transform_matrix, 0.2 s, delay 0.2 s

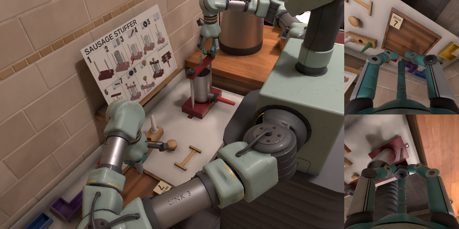R 484 -432 264, 1 0 -100, -86 -51 -1, 28, tips 0 -22 146, 19 11 146, -20 11 146. L 409 257 257, 13 -8 -99, -77 62 -15, 17, tips 0 17 146, 14 -9 146, -14 -8 146. Base. Camera 1 602 921, 43 -60 -68, -85 -51 -10
right matrix: 0.513 -0.859 0.008 0.484 -0.859 -0.513 0.004 -0.432 0.001 -0.009 -1.000 0.264; gripper: 0.028; thumb: 0.000 -0.022 0.146; index: 0.019 0.011 0.146; middle: -0.020 0.011 0.146
left matrix: -0.624 -0.771 0.125 0.409 -0.781 0.620 -0.077 0.257 -0.019 -0.146 -0.989 0.257; gripper: 0.017; thumb: 0.000 0.017 0.146; index: 0.014 -0.009 0.146; middle: -0.014 -0.008 0.146
base: 0.000 0.000 0.000

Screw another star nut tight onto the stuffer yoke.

right matrix: 0.403 -0.915 0.008 0.483 -0.915 -0.403 0.003 -0.433 0.000 -0.008 -1.000 0.264; gripper: 0.012; thumb: 0.000 -0.003 0.136; index: -0.006 -0.003 0.130; middle: 0.006 -0.003 0.130
left matrix: -0.624 -0.771 0.125 0.409 -0.781 0.620 -0.077 0.257 -0.018 -0.146 -0.989 0.257; thumb: 0.000 0.016 0.147; index: 0.014 -0.008 0.146; middle: -0.014 -0.008 0.147
